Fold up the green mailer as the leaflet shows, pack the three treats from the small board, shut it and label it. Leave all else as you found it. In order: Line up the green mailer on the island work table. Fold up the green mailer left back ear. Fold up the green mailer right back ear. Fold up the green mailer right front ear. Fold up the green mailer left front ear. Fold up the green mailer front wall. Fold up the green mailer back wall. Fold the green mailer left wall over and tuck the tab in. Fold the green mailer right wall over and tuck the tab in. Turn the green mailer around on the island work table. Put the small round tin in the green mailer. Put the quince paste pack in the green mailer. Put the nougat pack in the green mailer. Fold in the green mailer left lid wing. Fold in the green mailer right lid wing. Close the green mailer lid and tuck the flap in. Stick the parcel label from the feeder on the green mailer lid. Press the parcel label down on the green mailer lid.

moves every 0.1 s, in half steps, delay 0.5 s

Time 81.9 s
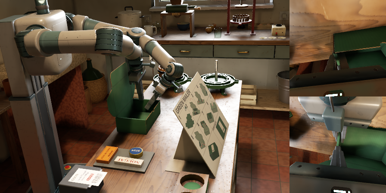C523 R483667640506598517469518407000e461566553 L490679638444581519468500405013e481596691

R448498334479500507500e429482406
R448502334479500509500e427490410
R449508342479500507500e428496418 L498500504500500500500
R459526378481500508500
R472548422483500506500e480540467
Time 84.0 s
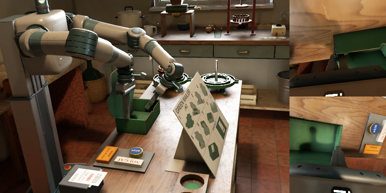C523 R467667586496599486469485406000e441561526 L490679638444581519469500405009e481596690

R494406372528500489500 L492496503500498500500
R492440384519500492500 L489498511500488500500
R493470408510498497500 L484500518498476500500e516496550
R495490431500484502500 L472500529498454500500e523492604
R495498441494464503500 L457500535498434500500e524492644
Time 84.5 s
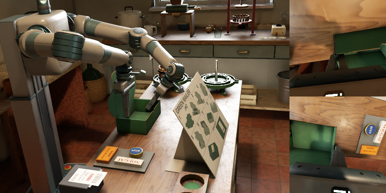C523 R468659577498600497468497405000e429560516 L491679638444581519468500405009e481595691

R491498442489440507500 L441500535500412500500e518494680
R489498442489424509500 L430498527500398500500e506490692
R489498440487414510500 L426498513500388502500e493490687
R492500438487410510540 L430498497498386502500e481488669
R493502443487414508540 L439500484498392502500e480484626
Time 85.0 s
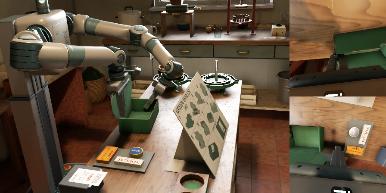C523 R466649556502600508473509404000e400560501 L487679640443581510483500401009e483594699

R495506447489420509540 L451500474498398502500e488462579
R497510459491432509540 L466498467498414502500e498448534
R502512470491446507540 L477498471498432502500e506442499
R504514482493458505500 L487498474500448500500e511440479
R505516489494464503500 L493498477500458500500
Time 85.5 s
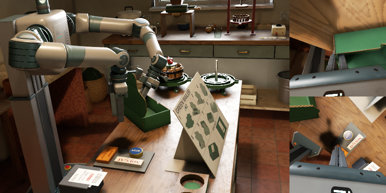C523 R465649543494600499528501404017e399560500 L474679644452582468555500416009e485591737

R505514493496466503500e514502504 L493498479500460500500e508464471
R505514493496468503500e516510504 L493498479500460500500e503502490
R507518495494462503500e518520504 L493498473500454500500e492564519
R508524497494456503500 L504498466500444500500e479620536
R512528498493450505500 L513500461498436500500e474638529
